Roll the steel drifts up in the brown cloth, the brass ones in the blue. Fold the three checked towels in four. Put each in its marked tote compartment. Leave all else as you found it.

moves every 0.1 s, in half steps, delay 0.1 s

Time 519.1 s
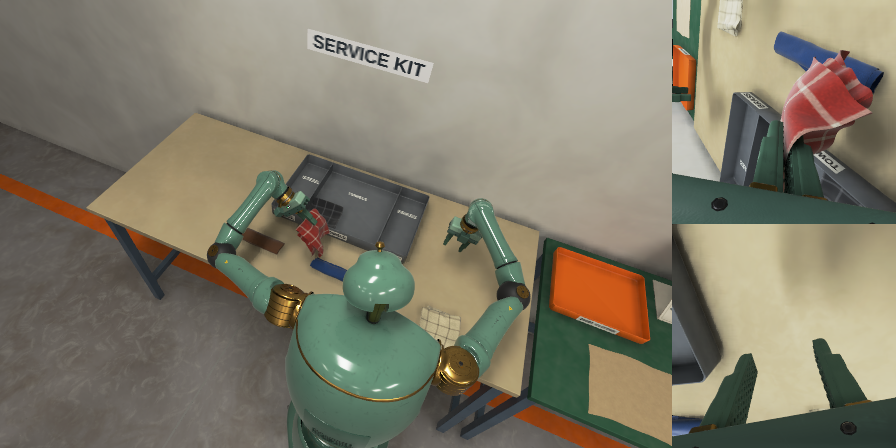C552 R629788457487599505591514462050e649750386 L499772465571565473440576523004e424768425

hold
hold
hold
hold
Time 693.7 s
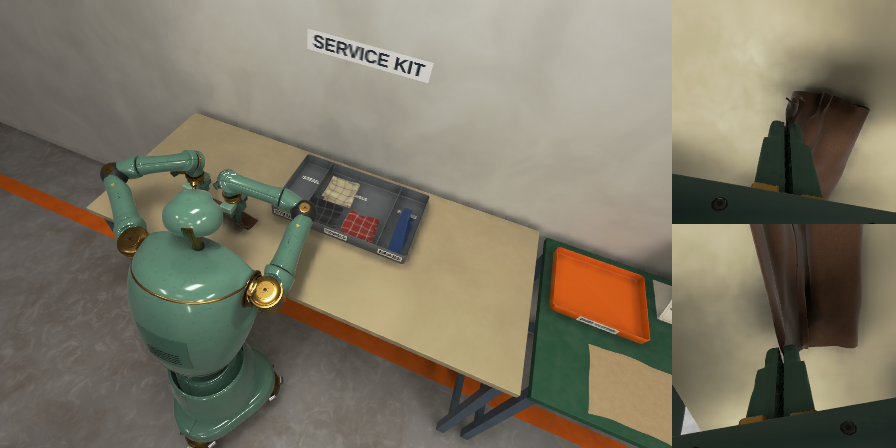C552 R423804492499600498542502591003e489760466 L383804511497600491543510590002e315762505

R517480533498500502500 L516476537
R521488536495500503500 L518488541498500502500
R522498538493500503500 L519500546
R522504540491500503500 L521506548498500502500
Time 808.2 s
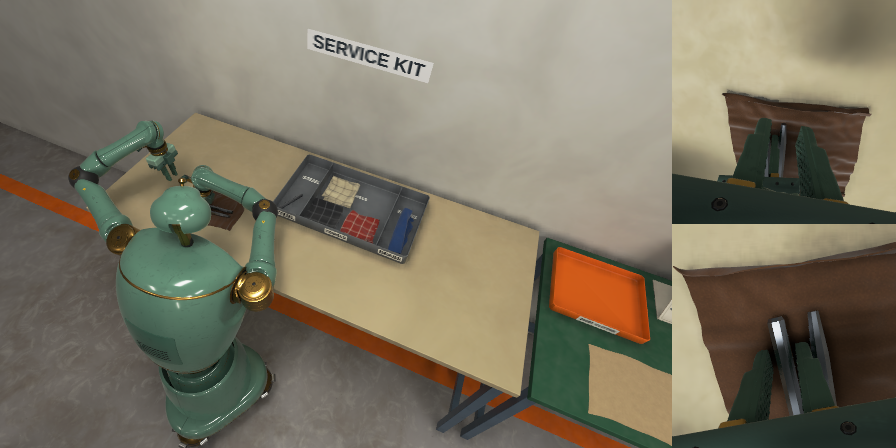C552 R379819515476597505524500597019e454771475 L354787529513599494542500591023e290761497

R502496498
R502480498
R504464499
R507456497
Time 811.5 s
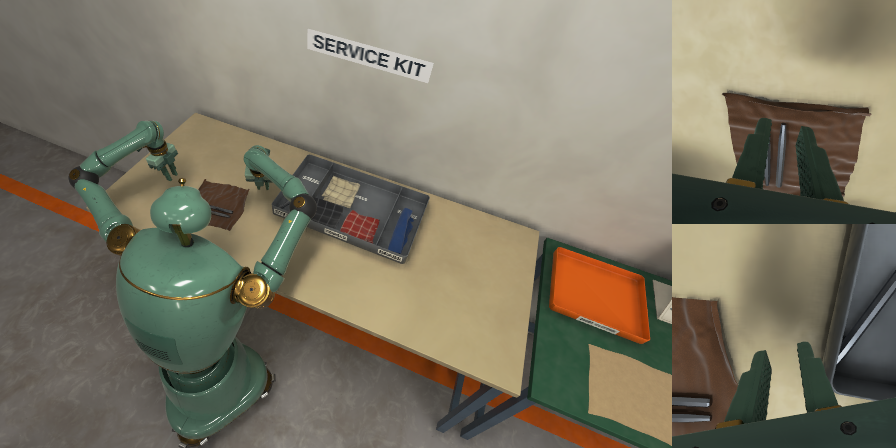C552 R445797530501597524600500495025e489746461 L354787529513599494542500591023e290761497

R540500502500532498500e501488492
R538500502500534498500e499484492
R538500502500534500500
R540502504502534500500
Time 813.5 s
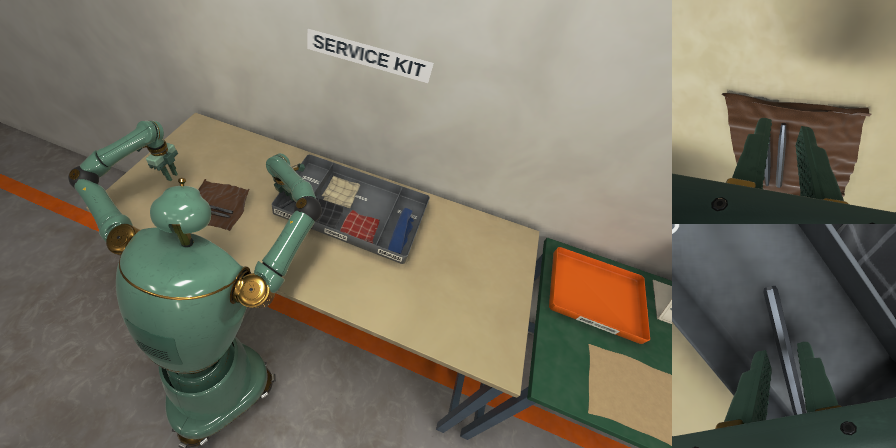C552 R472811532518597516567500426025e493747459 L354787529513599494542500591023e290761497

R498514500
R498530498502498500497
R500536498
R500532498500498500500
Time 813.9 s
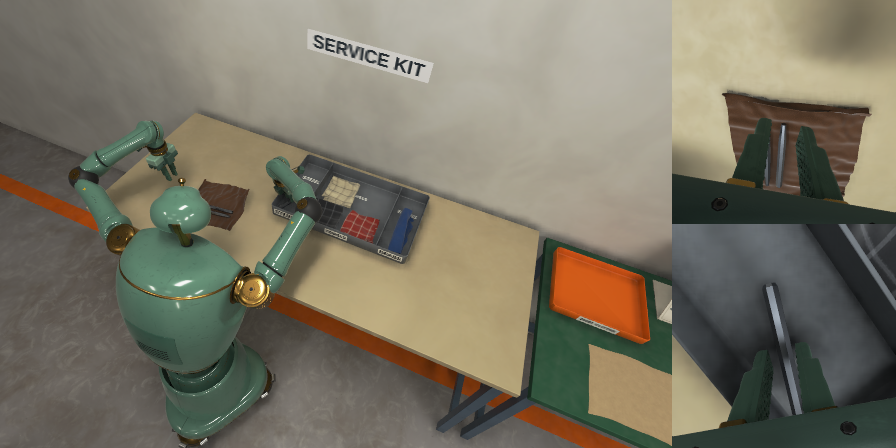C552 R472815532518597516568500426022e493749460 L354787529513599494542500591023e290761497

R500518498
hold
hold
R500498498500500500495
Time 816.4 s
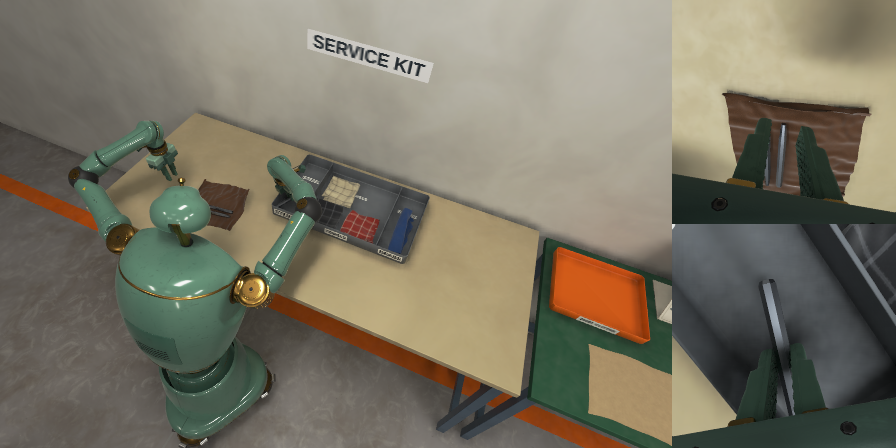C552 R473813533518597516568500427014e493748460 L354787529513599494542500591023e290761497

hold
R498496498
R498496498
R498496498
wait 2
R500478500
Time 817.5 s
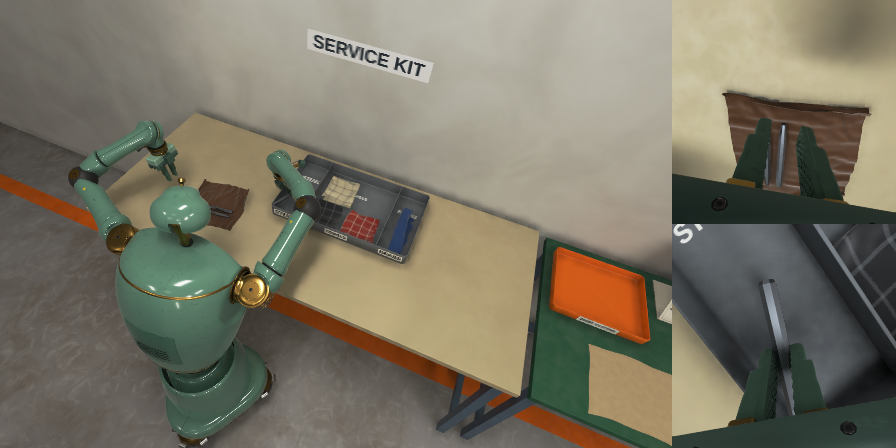C552 R473805533518597516568500427014e492746459 L354787529513599494542500591023e290761497

R500456500500498500500
R484470498500486500500
R466488495500474500500
R459496491500468500500
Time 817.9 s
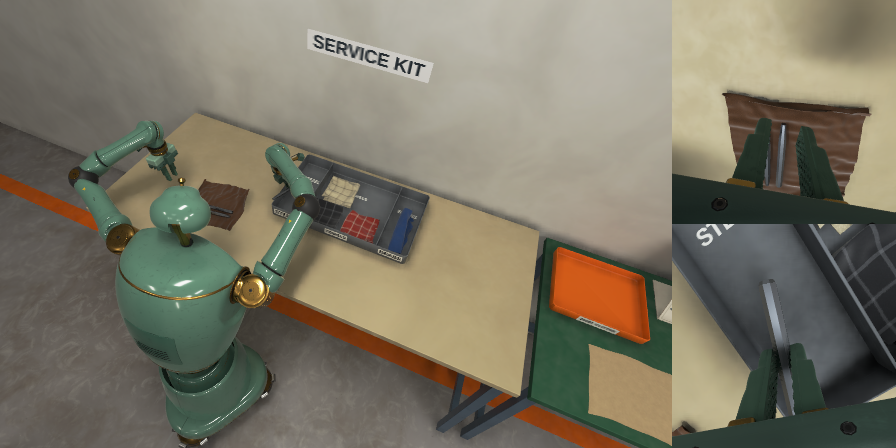C552 R471798533516597517573500432014e491743458 L354787529513599494542500591023e290761497

R459496491500466500500e498496500
R459498491500468502500
R457498493500468502500
R457496493500466500500
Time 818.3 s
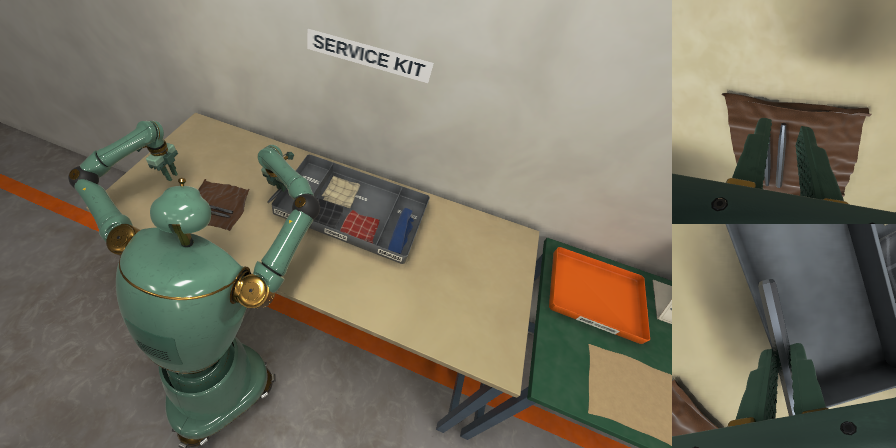C552 R462798532512597521588500452014e491743458 L354787529513599494542500591023e290761497

R457496491500466500500
R459498491500468500500
R459498491500468502500
R457496491500468502500
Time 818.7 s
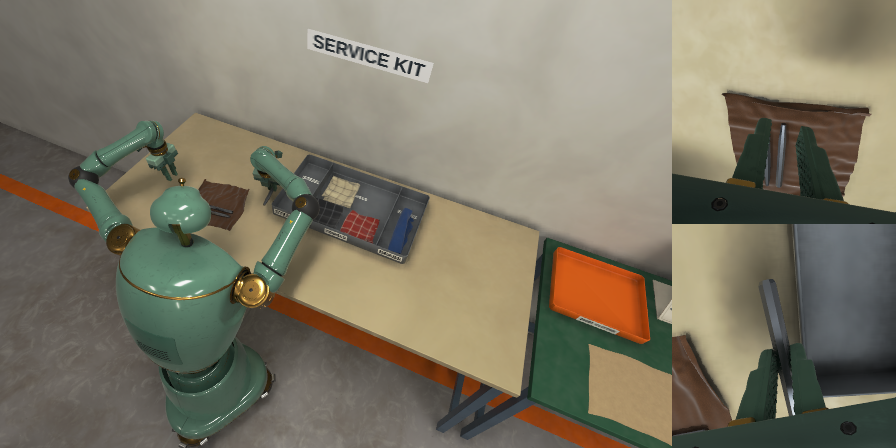C552 R452798530506597523597500476014e491744459 L354787529513599494542500591023e290761497

R457496491500468500500
R459498491500466500500e491502507
R459496491500466500500
R457496491500468502500
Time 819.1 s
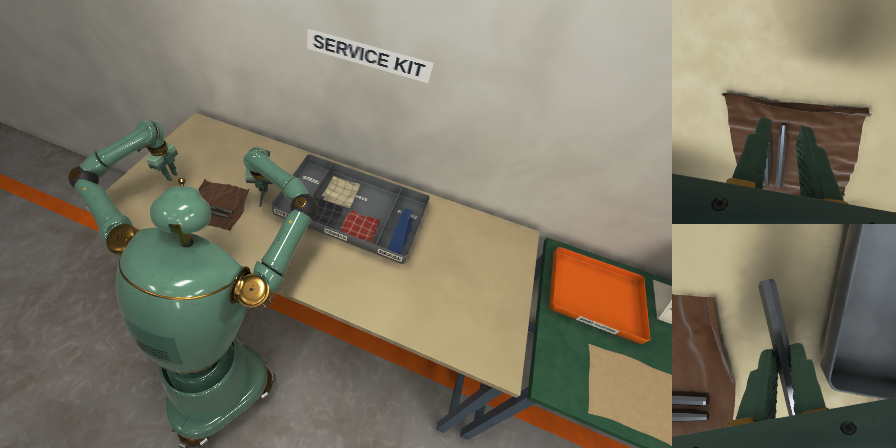C552 R443798529500597524600500501014e490746460 L354787529513599494542500591023e290761497

R457496491500468502500
R459498491500468500500
R459498491500466500500
R457496489500466500500
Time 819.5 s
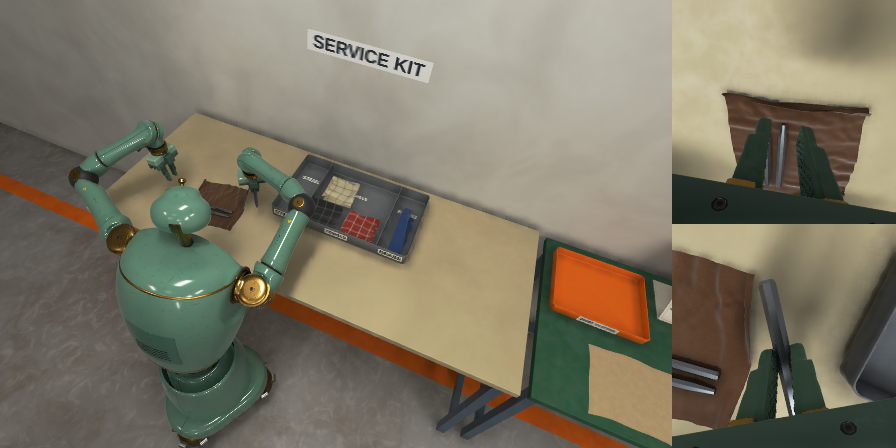C552 R434797527494597523597500526014e487748463 L354787529513599494542500591023e290761497

R457498489500468502500
R453506489500468502500
R449514488500466500500
R447518488500466500500
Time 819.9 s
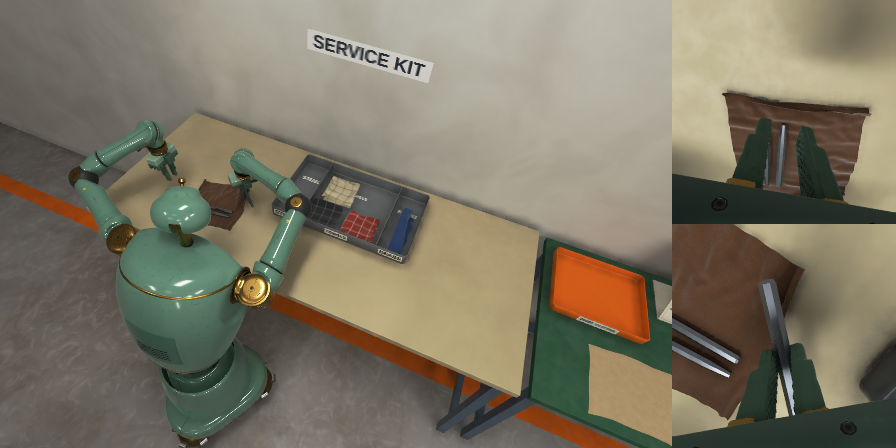C552 R424798525488597521587500549014e484751465 L354787529513599494542500591023e290761497

R446520485500468502500e475514514
R448520486500468502500e475518514
R450518486500466500500e471520516
R448518486500466500500
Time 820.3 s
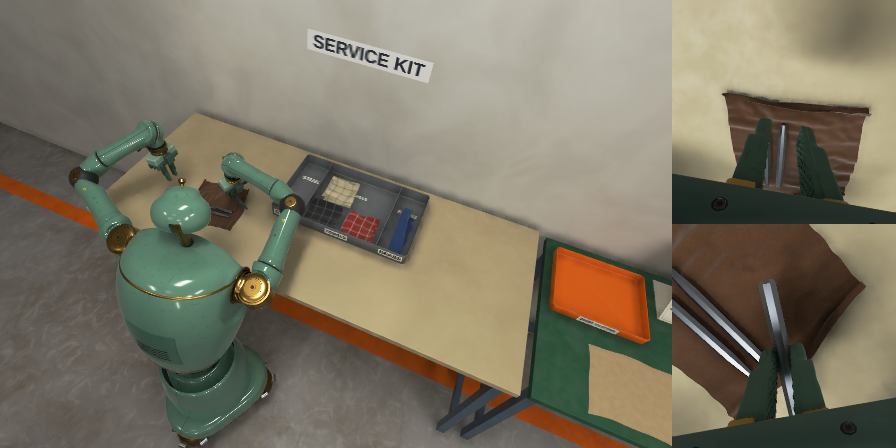C552 R412803523483597517572500569014e479755469 L354787529513599494542500591023e290761497

R448518486500468500500
R448520486500468500500
R448520486500466500500
R448518486500466502500
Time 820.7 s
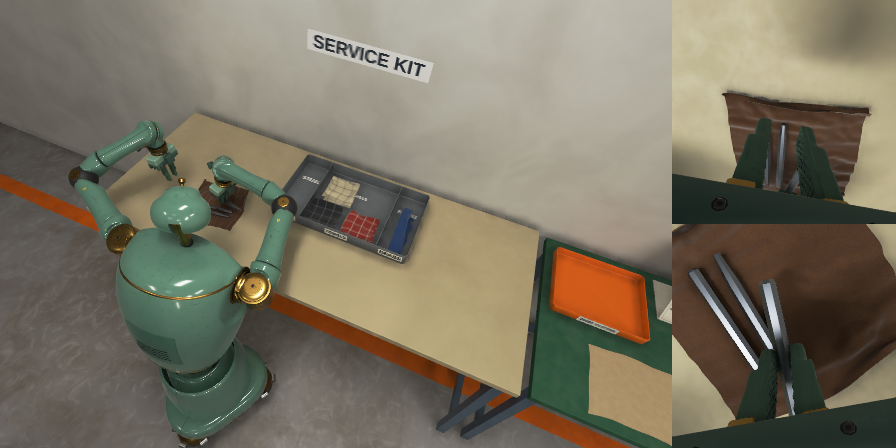C552 R401808520480597512552500585014e472760472 L354787529513599494542500591023e290761497

R448518486500468502500
R450518486502468500500
R454516485502470500500
R471510489500480500500
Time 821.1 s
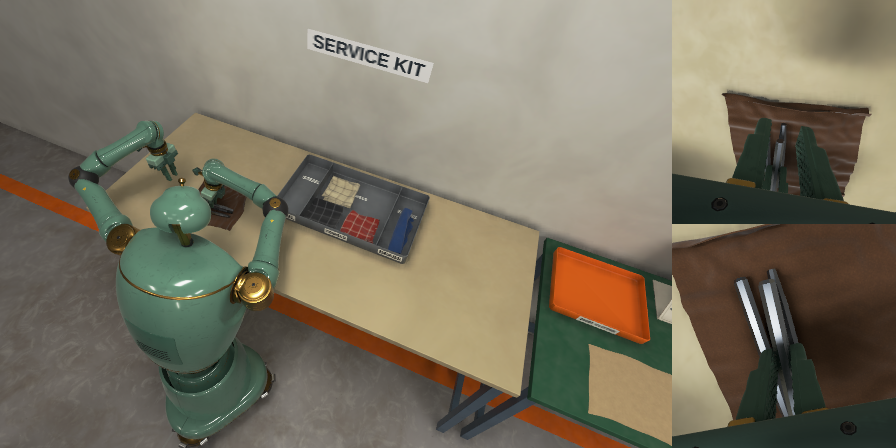C552 R390812517477597507529500596014e463766474 L354787529513599494542500591023e290761497

R490502496
hold
hold
hold
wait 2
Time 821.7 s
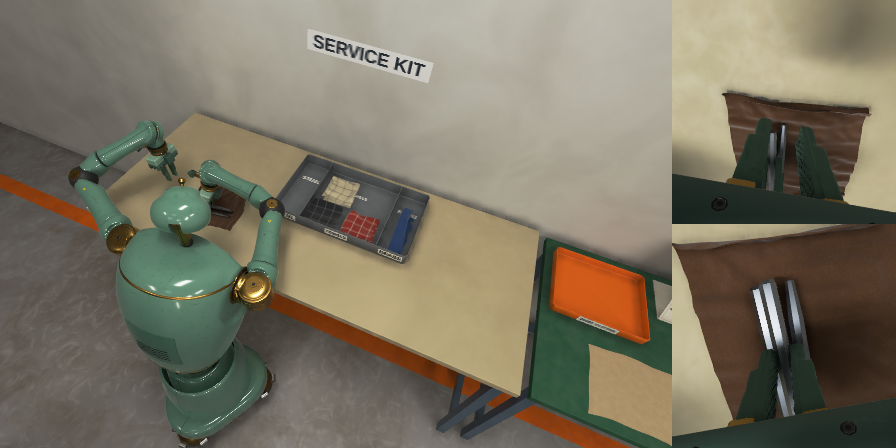C552 R387813517477597506524500597014e460768475 L354787529513599494542500591023e290761497

R502498500
hold
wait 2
R500504498
R500510498
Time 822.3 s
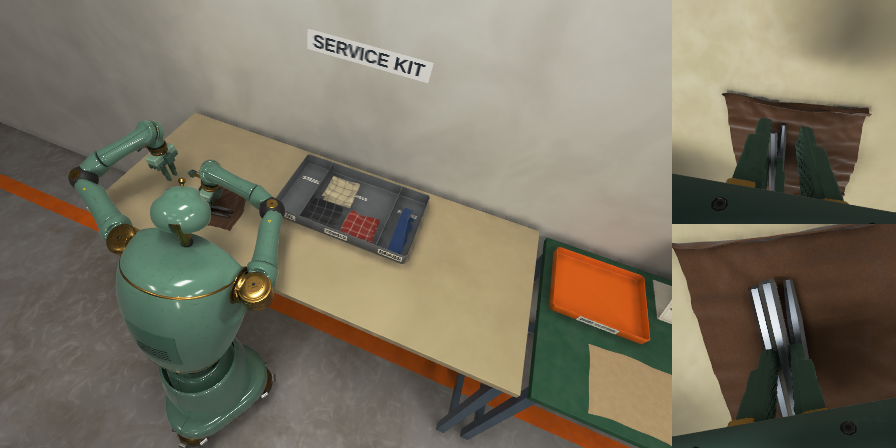C552 R388814517477597506524500597014e460768475 L354787529513599494542500591023e290761497

R500512498
R500512500
hold
R500500498500500500507
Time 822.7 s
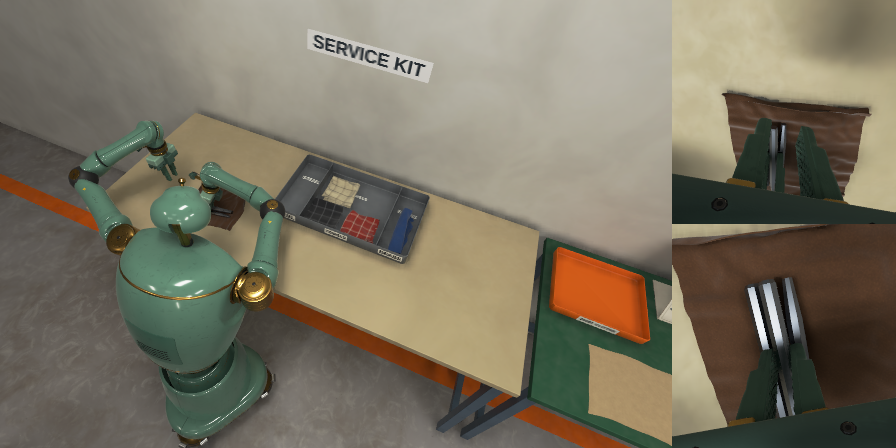C552 R388817517477597506524500597014e460770475 L354787529513599494542500591023e290761497

hold
R500498498500500500510
R500498500500500500503
hold
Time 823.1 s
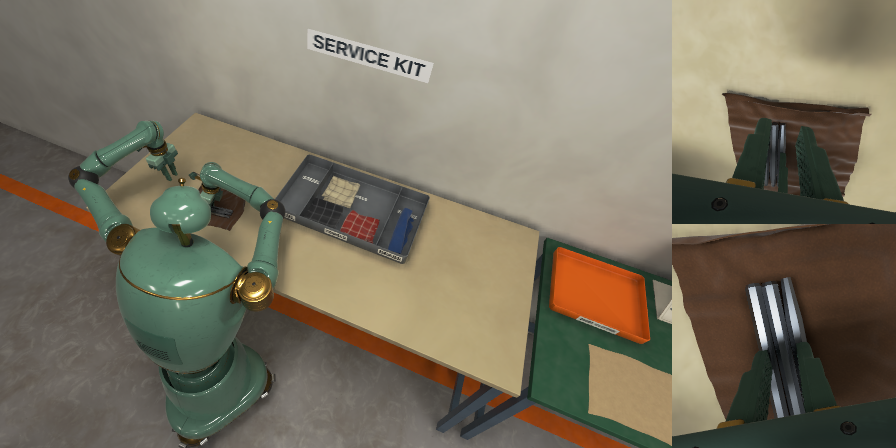C552 R388817517477597506524500597021e460770475 L354787529513599494542500591023e290761497

hold
R500500498500500500506
hold
R500496498
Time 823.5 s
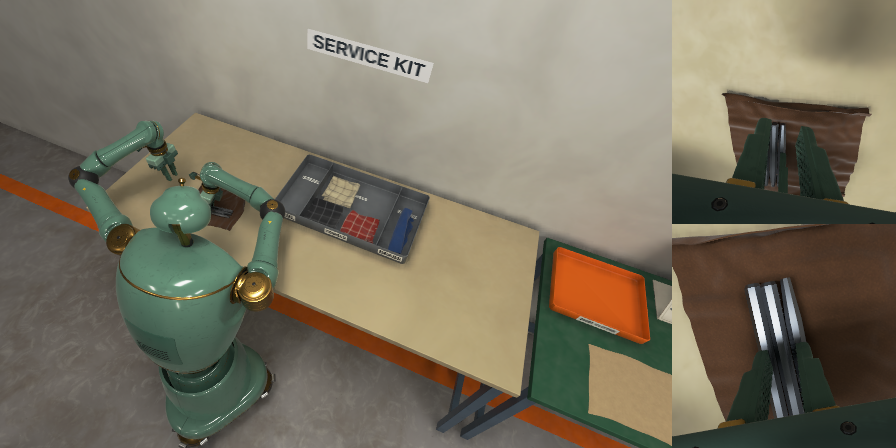C552 R388817517477597505524500597023e460770475 L354787529513599494542500591023e290761497

R503484496
R505474495500500500503
R507468495
R507470495e507476497
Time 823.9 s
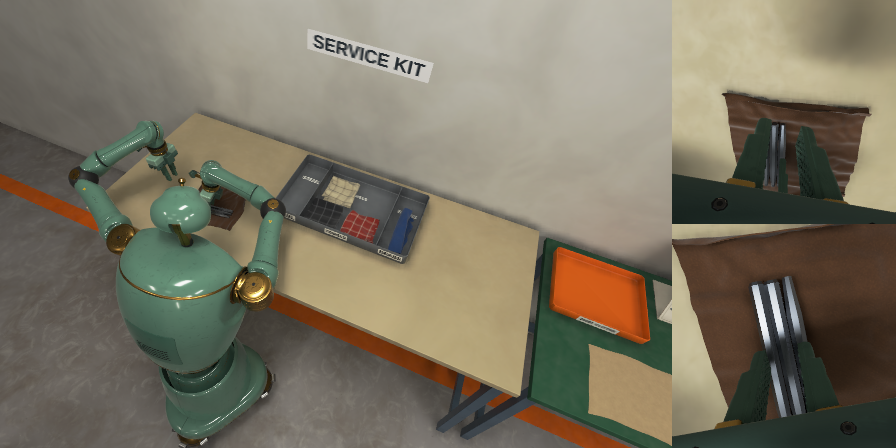C552 R388813517477597505524500597026e461769475 L354787529513599494542500591023e290761497

R505480497
hold
hold
hold
R525488470501500496500 L513522468500490500500
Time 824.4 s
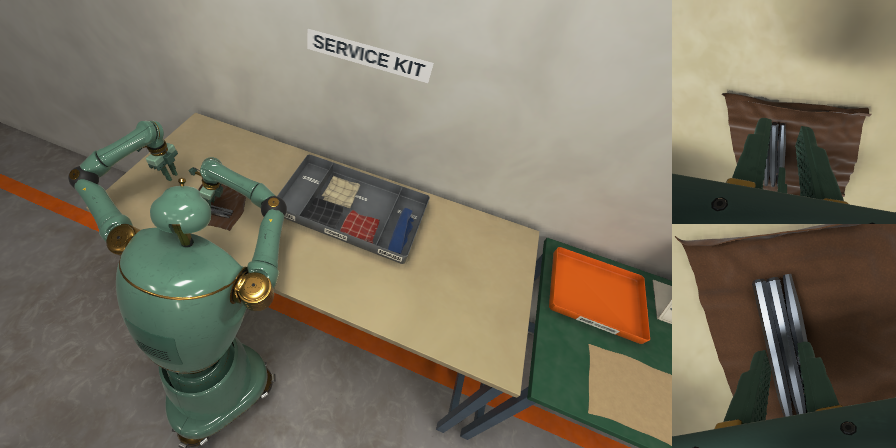C552 R389810516477597505524500597026e462765474 L354787529513599494542500591023e290761497

R552476441499500492500 L528548438500480500503
R564468431497500491500 L534554424500474500500
R557474434497500491500 L534554428500476500500
R538496453497500493500 L527552446500486498500
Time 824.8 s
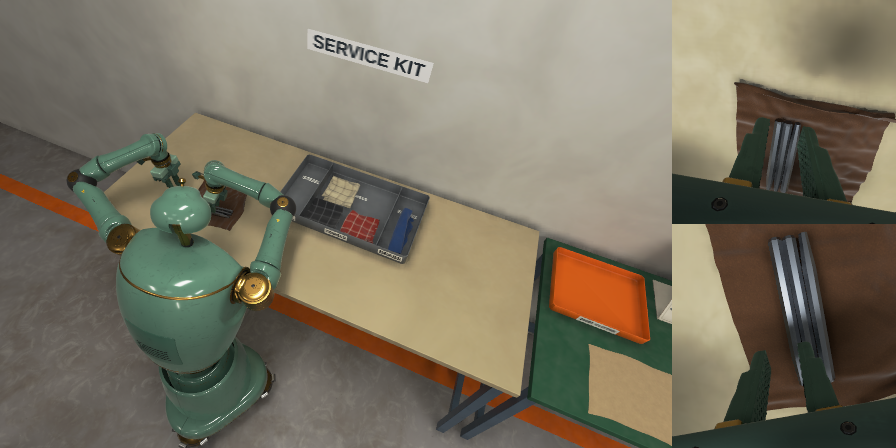C552 R398806506481598505524499597026e472761472 L359795518513599496530500595026e288764496

R520518473497500495500e519496493 L522548465
R513528482497500495500 L520546475
R511530481 L520544475498500500500
R511530481498500498500 L520542475
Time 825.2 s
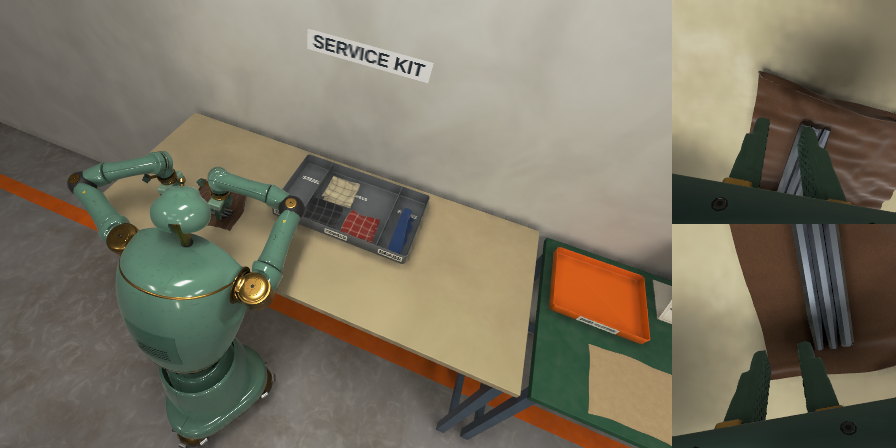C552 R404808499485599504524500597026e478759470 L364806510514599497524499597026e287767496

R511526483499500496500 L518540477
R506516491 L510524485
hold
hold
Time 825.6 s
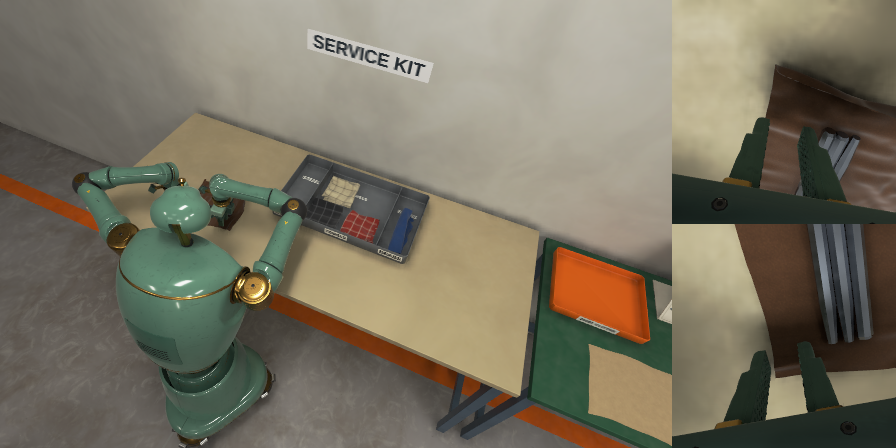C552 R406813496487599504524500597026e480762470 L368814505513599496524500597026e289770498

R500498498
hold
L500500498
R502504498500500498500 L496506497502500502500
R507516495499500496500 L492516497501500506500
R509524493497500491500 L488522496503500509500
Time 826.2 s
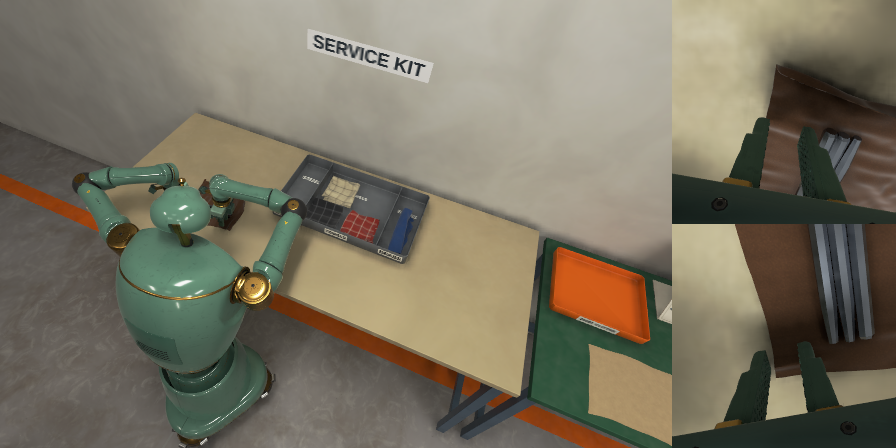C552 R406814496487599503524500597026e480762470 L367815505513599497524500597026e289770498

R511526494497500491500 L486524496503500509500
R507520495499500494500 L488522496501500506500
R505514497 L496516497
R500508498 L500510498
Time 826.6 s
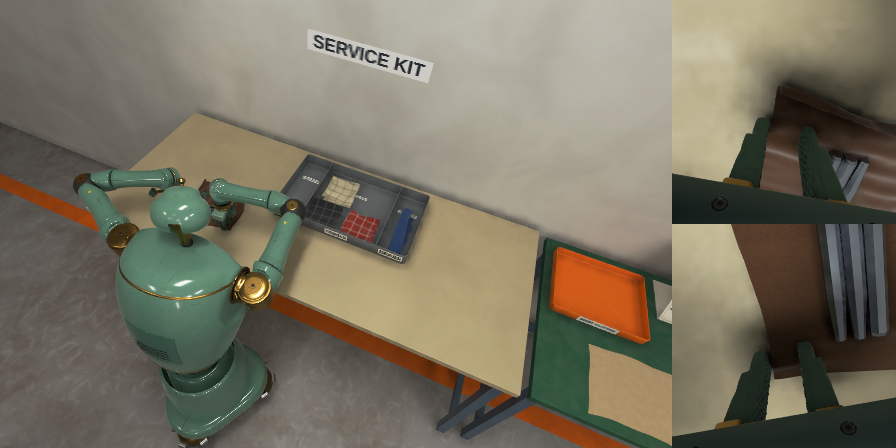C552 R408819495493600502524500597026e480763470 L365820504507600498524500597026e289771498

R500508498 L500508498
R498506498500500500496 L498506498502500500494
L498506498
R499504496500500500494 L499506496500500500496
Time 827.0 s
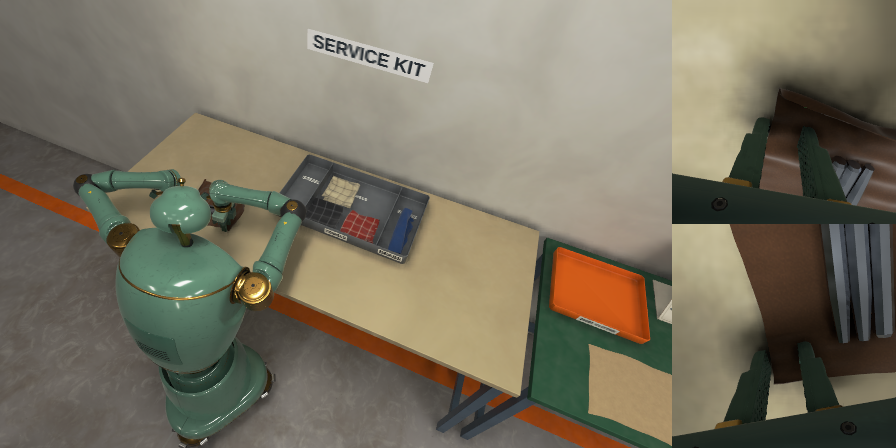C552 R408821495493600502524500597022e480764470 L365822504507600499524499597020e289772498

hold
R499504496500500500496 L499506496498500500495
L499506494
R499504496498500500497 L497506493498500502497
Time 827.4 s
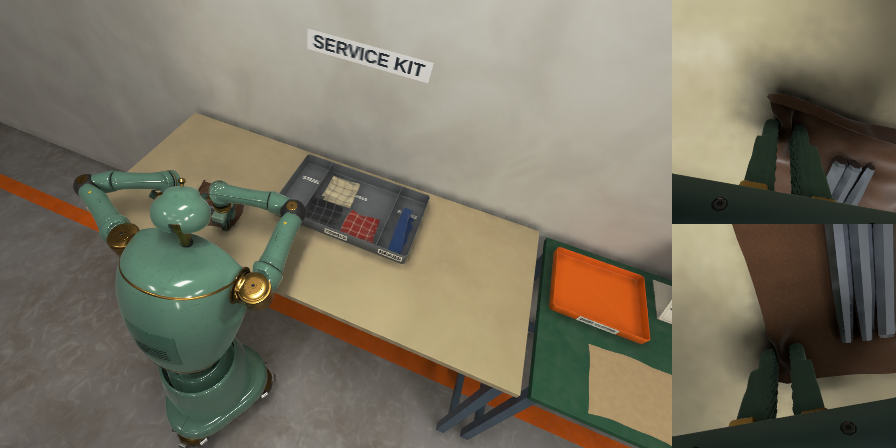C552 R408821494493600502524500597012e480764470 L365822504507600500524499597012e289772498

hold
R499504496500500500497 L499506496498500500497
L499506494
R499504496 L497506493
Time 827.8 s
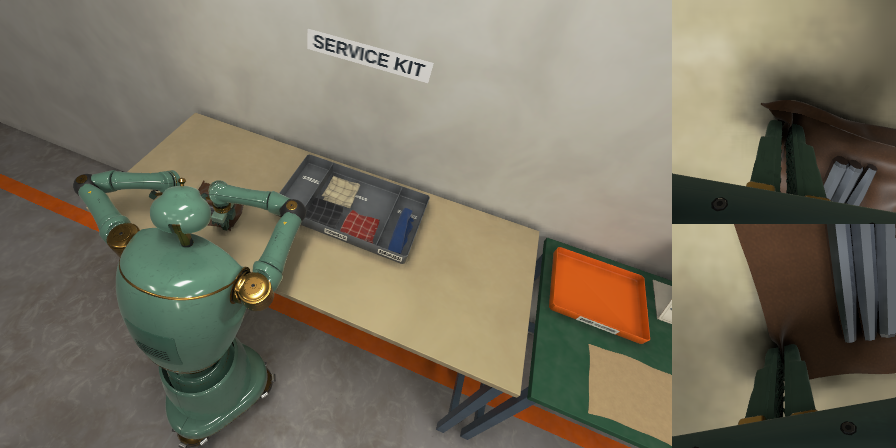C552 R408821494493600502524500597004e479764470 L365822504507600499524499597006e289772498

R499504494 L497506493
hold
L499506496
R500504498
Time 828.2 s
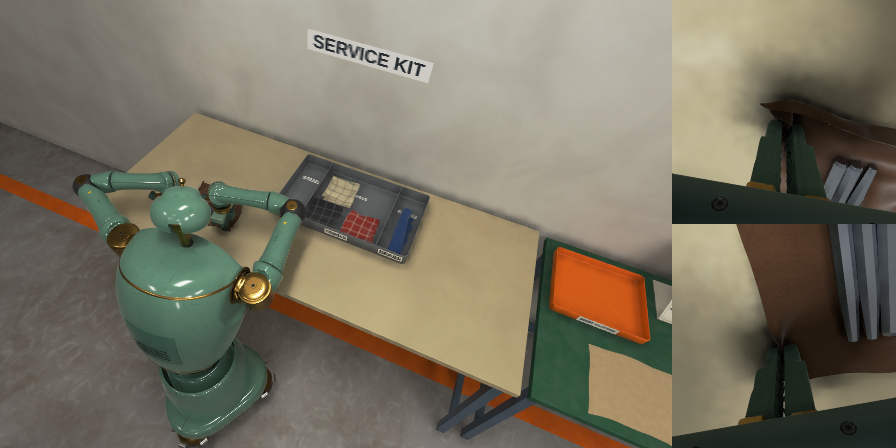C552 R407821493493600502524499597004e479764470 L364822503507600499524499597006e289772498

hold
hold
R500498502496500499500 L500498498496500501500
R501490504496500501500 L502492500494500501500
R501486506496500501500 L501486504494500501500
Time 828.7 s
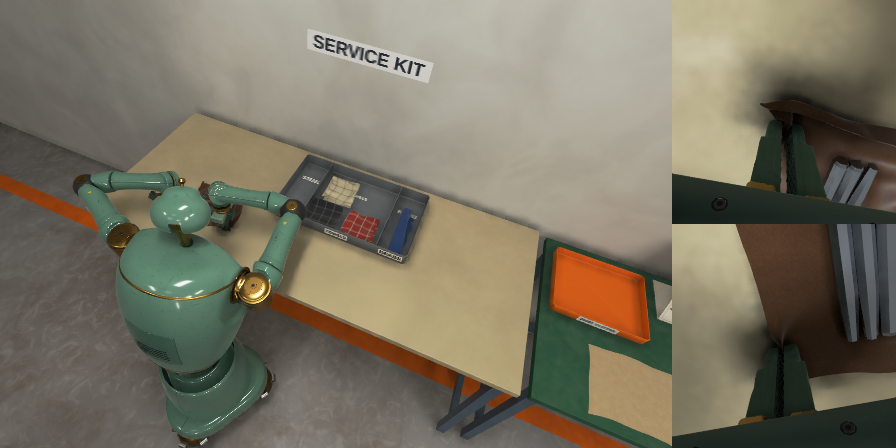C552 R407820493493600501524501597003e479764470 L365821503506600498524500597006e289772498

R503484507496500501500 L501482504494500501500
R503480509494500501500 L503478507494500501500
R502476511491500503500 L504476511494500501500
R502474512491500503500 L504474513491500503500
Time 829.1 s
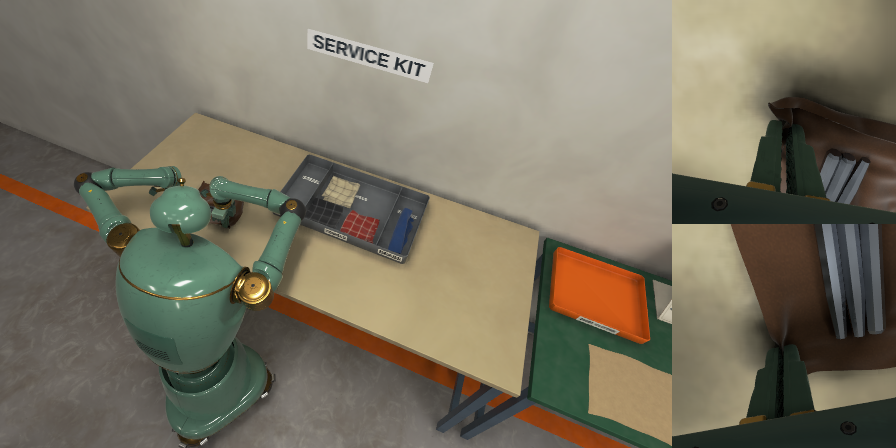C552 R408817495492600497524504597003e479762470 L365818504506600494524505597006e290770499

R504476513492500501500 L502476512491500503500
R504480515492500501500 L503480517491500503500
R503486519491500503500 L505486519491500503500
R505490521491500503500e491512505 L505490521494500501500
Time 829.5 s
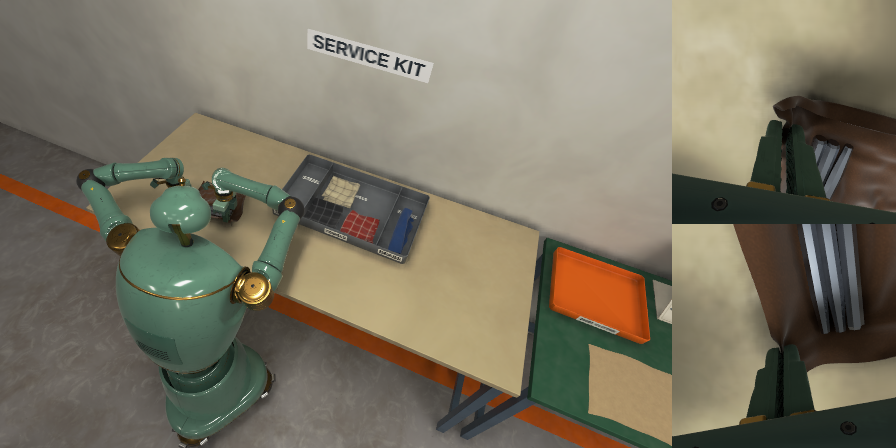C552 R409812498491599491524511597003e478760470 L366813507504599487524511596006e293768501

R505490521494500501500e491520507 L505490521494500501500
R505490521494500501500 L505490521493500503500
R505490521493500503500 L505490521493500503500
R505496519494500501500e485512506 L505496519494500501500
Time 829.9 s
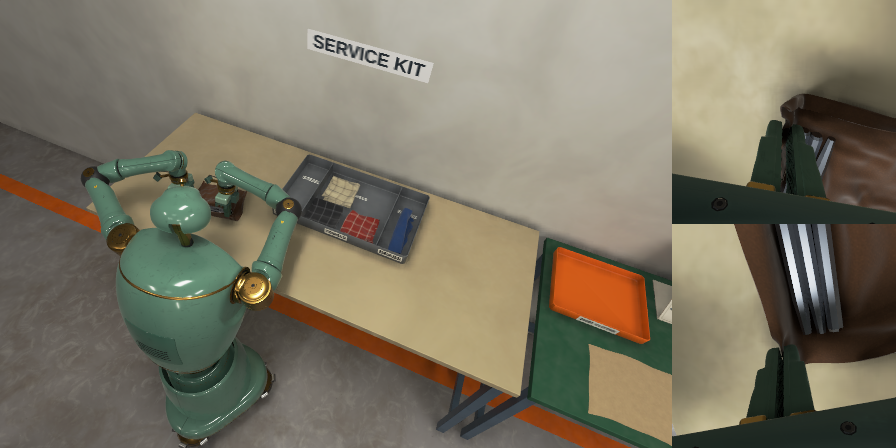C552 R410810503489598485523517596003e475763472 L367811512503598482524517596006e296767504

R503504517494500501500e487522506 L505504517494500501500
R503508519494500501500e485522506 L503508519493500503500
R505506519492500501500e483520505 L503506519493500503500
R505506517491500503500e483518505 L503504517494500501500
